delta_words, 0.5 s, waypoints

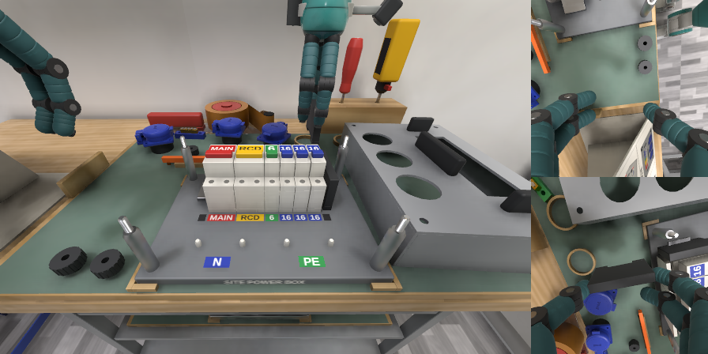R 73 102 321, 0 100 1, -18 1 -98, 58, tips 0 -39 145, 12 42 147, -12 31 146. L -221 76 160, -2 100 4, -21 4 -98, 52, tips 0 35 145, 12 -34 147, -12 -34 147. Base. Head 0 37. Camera 216, 0 60 80, 100 0 0

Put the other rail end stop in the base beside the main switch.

R left 107 up 43 near 65 tipaway 0 close 15t500510499i500486499m500500500 L down 1 tipaway 0 close 1t500500500i500500500m500500500 B500500500 E500499
